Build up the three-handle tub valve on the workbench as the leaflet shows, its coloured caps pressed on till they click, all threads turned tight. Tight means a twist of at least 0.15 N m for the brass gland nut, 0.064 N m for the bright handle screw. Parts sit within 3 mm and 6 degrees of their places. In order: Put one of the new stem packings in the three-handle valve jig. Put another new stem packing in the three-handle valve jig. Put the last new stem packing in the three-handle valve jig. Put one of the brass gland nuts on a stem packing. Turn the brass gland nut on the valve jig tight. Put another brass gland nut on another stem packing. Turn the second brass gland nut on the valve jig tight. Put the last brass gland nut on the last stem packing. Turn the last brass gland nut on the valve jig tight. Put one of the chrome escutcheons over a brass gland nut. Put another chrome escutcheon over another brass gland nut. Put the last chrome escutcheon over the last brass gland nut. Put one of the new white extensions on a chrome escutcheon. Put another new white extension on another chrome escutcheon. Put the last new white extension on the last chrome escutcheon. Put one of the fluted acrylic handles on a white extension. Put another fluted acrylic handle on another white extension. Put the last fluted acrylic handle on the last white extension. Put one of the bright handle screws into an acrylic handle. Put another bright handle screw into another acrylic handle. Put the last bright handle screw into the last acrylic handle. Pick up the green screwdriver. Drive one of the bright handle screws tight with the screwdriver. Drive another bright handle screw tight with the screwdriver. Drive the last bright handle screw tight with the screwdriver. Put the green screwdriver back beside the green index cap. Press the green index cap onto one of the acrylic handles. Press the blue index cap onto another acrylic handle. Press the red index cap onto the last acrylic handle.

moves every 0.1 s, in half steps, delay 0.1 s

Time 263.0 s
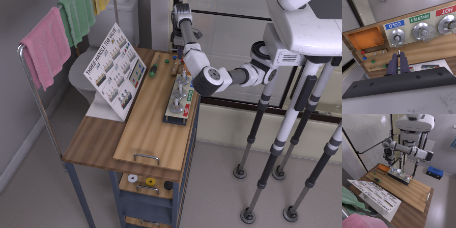C546 R514724555500600500480500402007e535688471

R530516493
R515516497
R504516501
R500518502
R500518500
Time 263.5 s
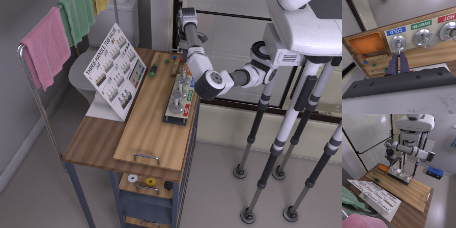C546 R519727554500600500480500402007e536690468

R500516500
hold
hold
hold
R500508500
R500518500
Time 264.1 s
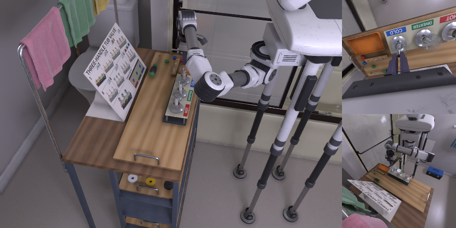C546 R519730554500600500480500402007e536691467

R500526500
R500526500
R500524502
R500520502
R500512500
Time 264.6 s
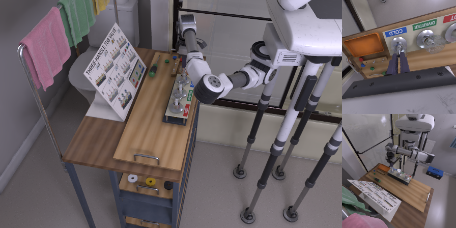C546 R519735554500600500480500402007e536694467

hold
hold
hold
R500498498500500500512
hold
hold
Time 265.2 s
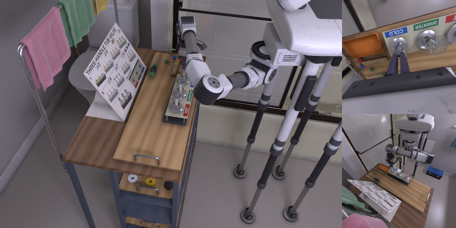C546 R519737554500600500480500402007e535695467

hold
hold
hold
R500494502
R500484502
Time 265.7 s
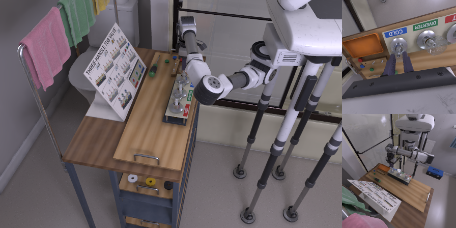C546 R519737554500600500480500402019e536695466

R495476515
R491478539500500500503
R486496567
R480520586
R479542592
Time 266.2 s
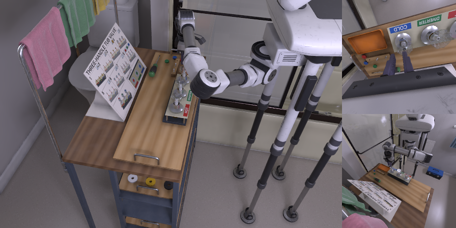C546 R517733561500600500480500402019e531692473

R479554590
R480560588
R478564587
R479564582
R483560572
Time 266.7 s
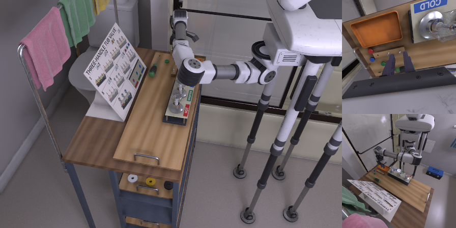C546 R512746583500600500480500402022e519695494

R488550553
R493540529
R496526511
hold
hold
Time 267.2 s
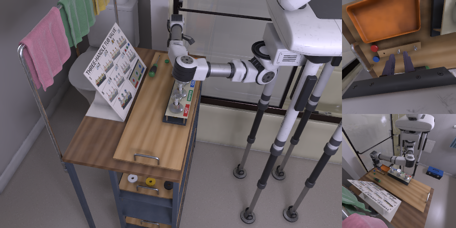C546 R509758595500600500480500402022e515700505

hold
hold
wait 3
R502508500
R502516500
R502522498
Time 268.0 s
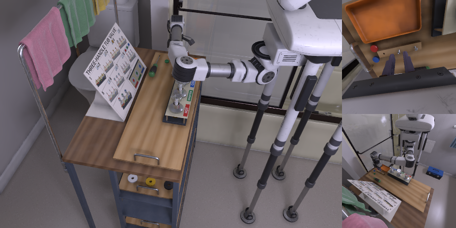C546 R509759595500600500480500402022e515700505

R500520498
R500514500
R500508502
hold
R500502500
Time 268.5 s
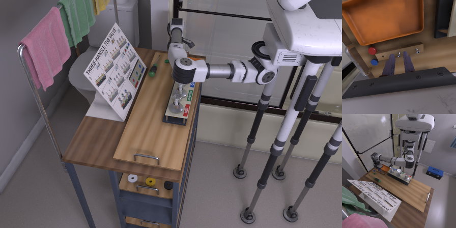C546 R509762595500600501480500402022e515702505

R500500498498500500494
hold
R500500500500500500500
hold
R500500500500500500494
hold
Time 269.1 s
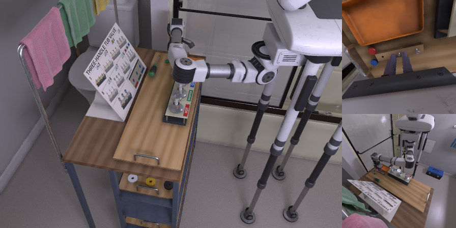C546 R509763594500600500480500402016e515702505

R500500500500500500497
hold
R500500500500500500497
hold
hold
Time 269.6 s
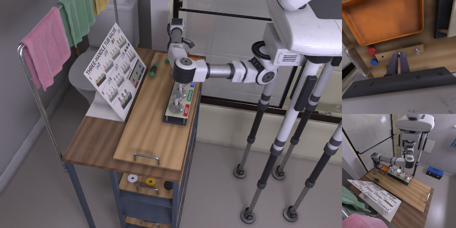C546 R509762594500600500480500402008e515702505

hold
R500492500
R500482500
R500468500
R500460500
R500464500
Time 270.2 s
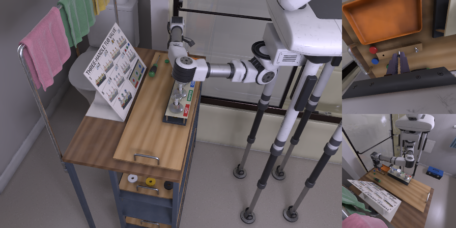C546 R509759595500600500480500402007e515701505

R498474498
R498480489
R498482475
R499476451
R497466428
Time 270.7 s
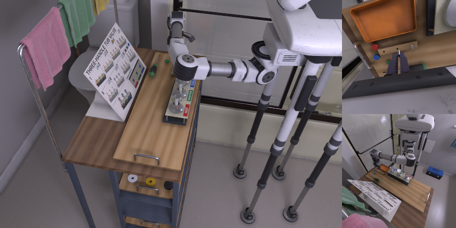C546 R509752592500600500480500402007e516697503

R496456410
R496450402
R494450397
R494450397
R496452398
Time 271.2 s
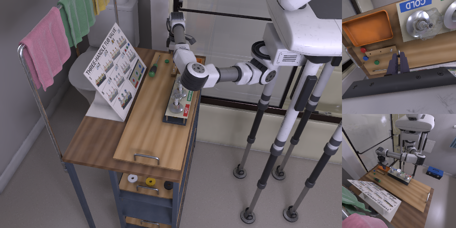C546 R508741571500600500480500402007e525694483

R496452400
R494452397e568474427
R494454399e577460433
R493456403e572470442
R495462416e557490454
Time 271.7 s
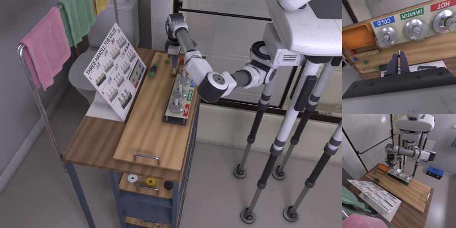C546 R507729545500600500480500402007e541689463

R495472438500500498500
R497482461
R499492482
hold
R500500500
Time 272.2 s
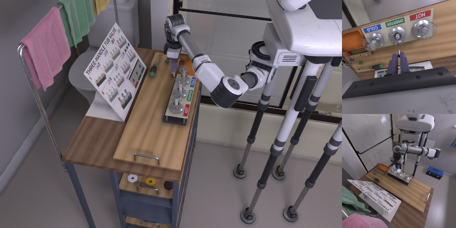C546 R506723531501600500480500402007e550688456

hold
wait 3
R511504498
R523506494
R536510492500500502500
R538512491
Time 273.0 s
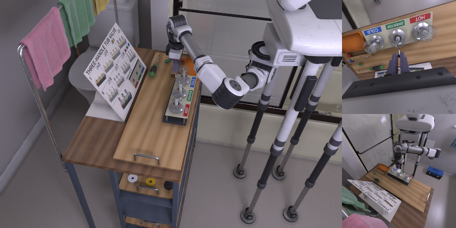C546 R509724530500600500480500402007e551688455

R527514495
R513516496
R504518501
R502518500
R500516500
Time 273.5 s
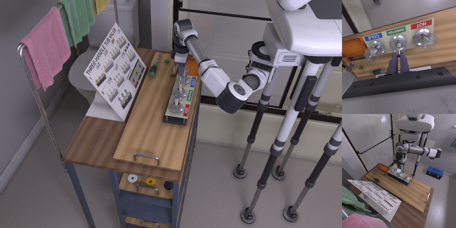C546 R514728529500600500480500402007e555690452

R500516500
hold
hold
hold
R500508500
R500518500
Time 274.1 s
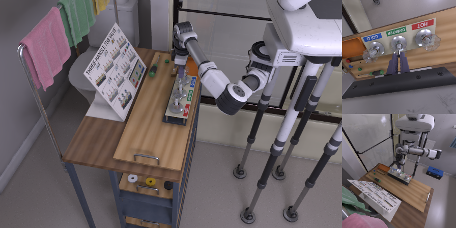C546 R514730529500600500480500402007e554692451

R500526500
R500526500
R500524500
R500518500
R500512500
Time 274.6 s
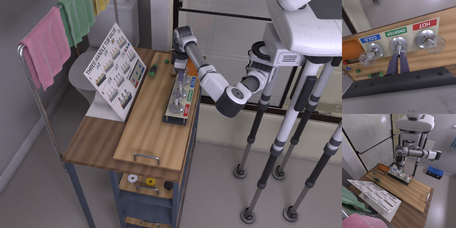C546 R514736529500600500480500402007e554695450

hold
hold
hold
R498498500500500500512
hold
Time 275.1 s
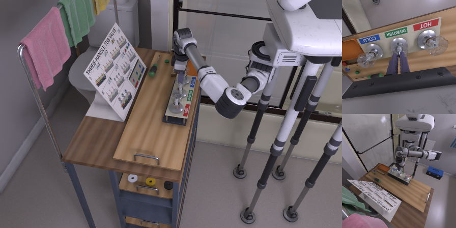C546 R514737529500600500480500402007e554695450

hold
hold
hold
hold
R500498500
R502488500
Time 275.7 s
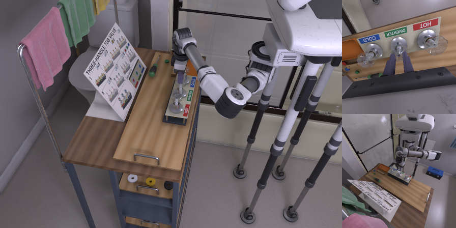C546 R514737529500600500480500402020e554695450

R501476504
R497472530500500500503
R491476559e458464541
R486490587
R486504601
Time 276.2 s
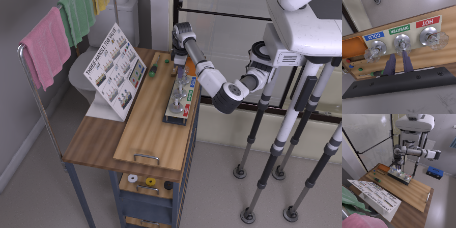C546 R513732535500600500480500402023e550691455

R486512609
R484516609
R485530605
R486548599
R490564588
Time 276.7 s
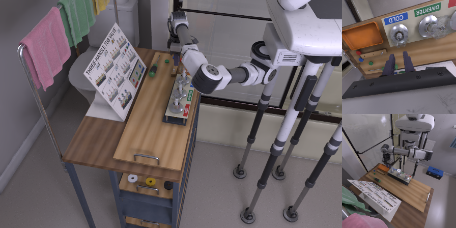C546 R509735561500600500480500402023e532687475

R490576577
R492578568
R493572558
R495554538
R497538518
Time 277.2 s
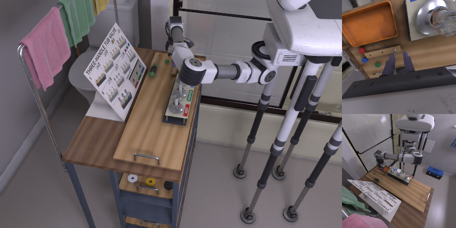C546 R507753580500600500480500402023e521693491

R499518506
R500506502
hold
hold
hold
hold
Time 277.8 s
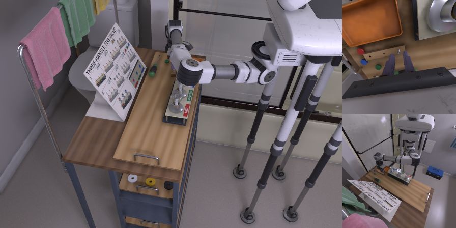C546 R506758582500600500480500402023e519695494

hold
R502508498
R502516498
R502522498
R500520500
R500514500
R500508500
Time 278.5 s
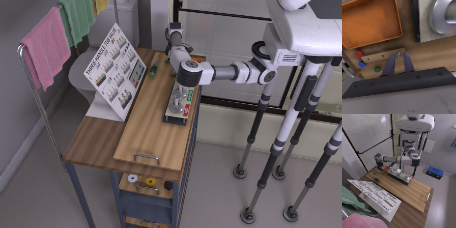C546 R507762582500600500480500402023e519697493

hold
hold
R500500500500500500494
hold
hold
R500500500500500500494
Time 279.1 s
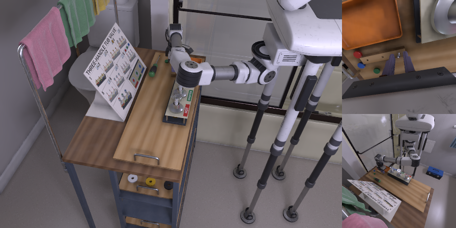C546 R507763582500600500480500402019e519698493

R500500500500500500494
R500500500500500500496
R500500500500500500497
R500500500500500500497
hold
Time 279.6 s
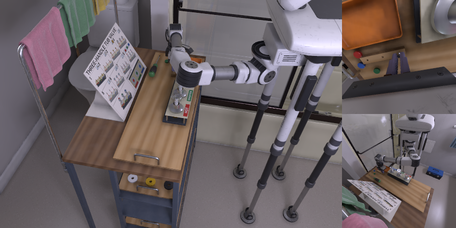C546 R507763582500600500480500402008e519698493

hold
hold
hold
R500492500
R500482500
R500468500
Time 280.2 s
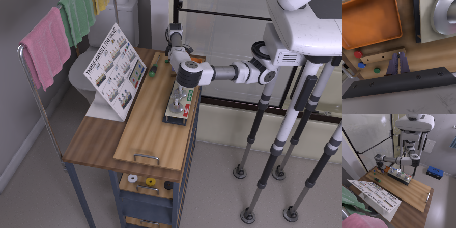C546 R507762582500600500480500402007e519697493

R500460500
R500462500
R498472498
R498482487
R499486473
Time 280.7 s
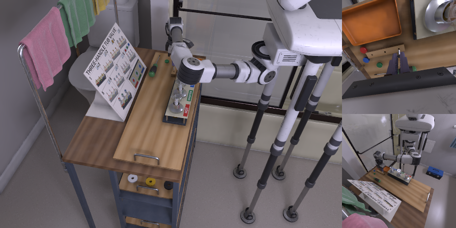C546 R507754582500600500480500402007e520694493

R497480449
R495470426
R493462407
R492458399
R492456397
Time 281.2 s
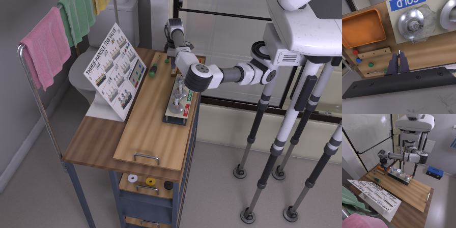C546 R505747565500600500480500402007e527691480

R492456397
R493458395
R493458395
R493460395e568494441
R491460395
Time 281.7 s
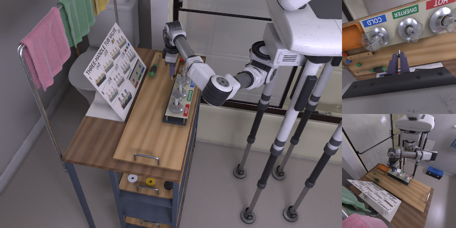C546 R504736539500600500480500402007e543691461

R491460395
R491460395
R494464401e563482469
R494468413e563466477
R495476436e545470488
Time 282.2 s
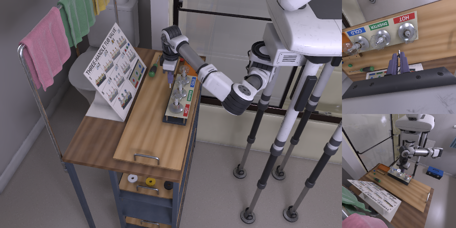C546 R502726513500600500480500402007e559690449

R495486458
R497494481
hold
hold
hold
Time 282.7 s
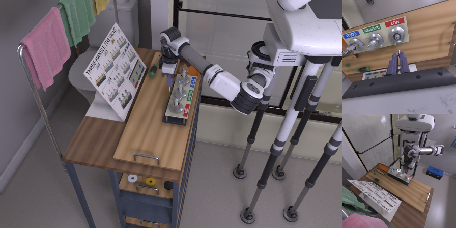C546 R501723506500600500480500402007e566686447

R500500500
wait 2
R511502498
R523506494
R536510492
R538512491
R528514493
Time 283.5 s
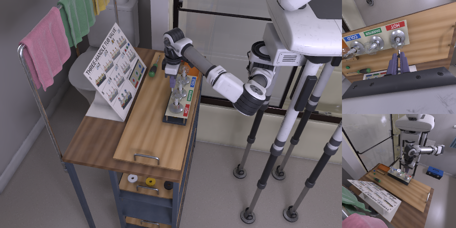C546 R505724505500600500480500402007e569687445

R513516496
R504518501
R500518500
R500516500
R500514500
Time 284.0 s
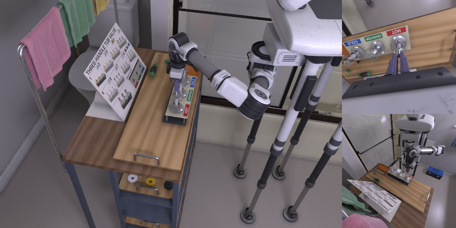C546 R509728504500600500480500402007e572690443

hold
R500504500
hold
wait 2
R500508500
R500516500
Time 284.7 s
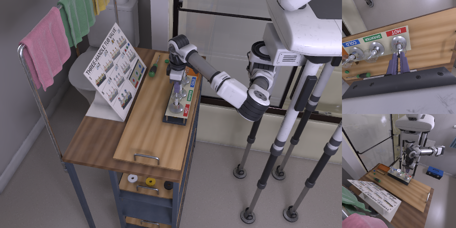C546 R509730504500600500480500402007e572691443

R500524500
R500526500
R500524500
R500520500
R500512500
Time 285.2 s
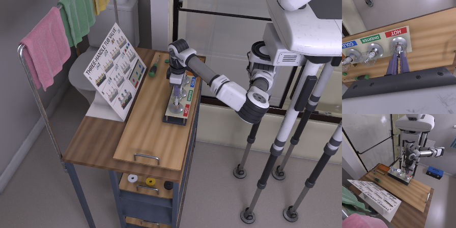C546 R509736504500600500480500402007e572693442

hold
hold
hold
R498498500500500500512
hold
hold
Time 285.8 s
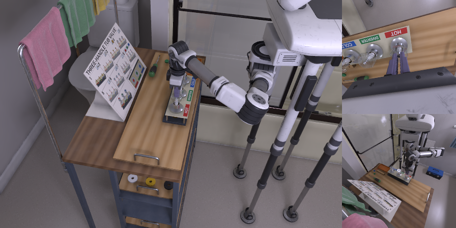C546 R509737504500600500480500402008e572694442

R500500500
hold
hold
R500494500
R500482500
R496472509500496500530
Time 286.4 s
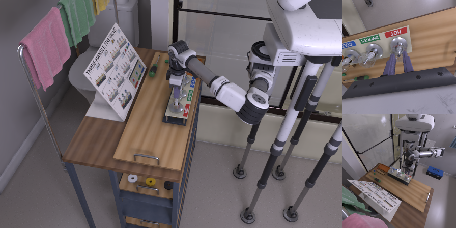C546 R509736504500600500480500402019e572694442

R491472525500486500500e483466517
R484484544500476500500e467464524
R477502559500468500500
R473516570500464500500
R469524578500462500500
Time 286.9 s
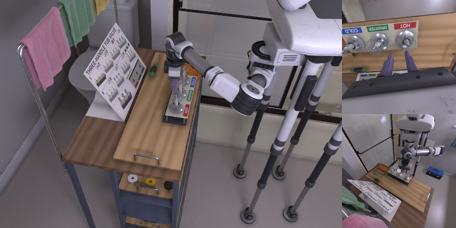C546 R505733513500600500498500400038e566687446

R469522578500460500500
R474520566500460500500
R477518561500460500500e450496538
R476520563502460500500e443518536
R473524568502460500500e439518542
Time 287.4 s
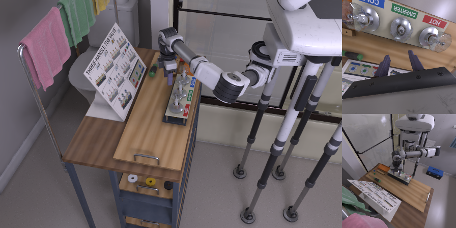C546 R498738531500600499532499405049e551683457

R473524568500460500500e445506547
R473524568500460500500e449494554
R473522570500462500500e453494554
R473522570500462500500
R473524570500460502500
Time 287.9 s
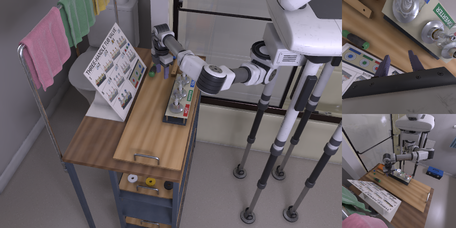C546 R491744548501600500563499422049e537684469

R473524568500460502500
R473524568502460500500
R473522568502460500500
R473522570500462500500
R473522568500462502500
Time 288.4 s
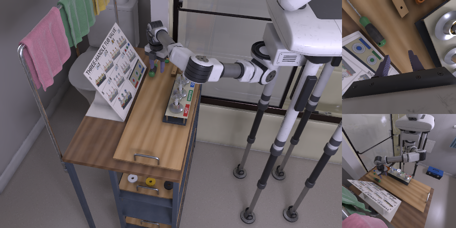C546 R484750566500600500586500449049e527685485

R476524565500460502500
R478522555500464500500
R481520547500470500500
R486522534500478500500
R491524525
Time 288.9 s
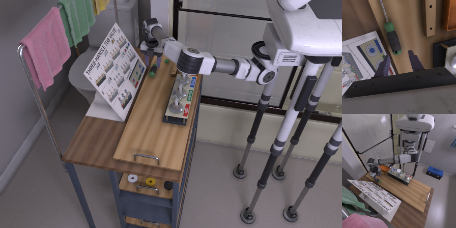C546 R478755580500600500597500477049e520687500

R496520513
hold
hold
hold
hold
hold
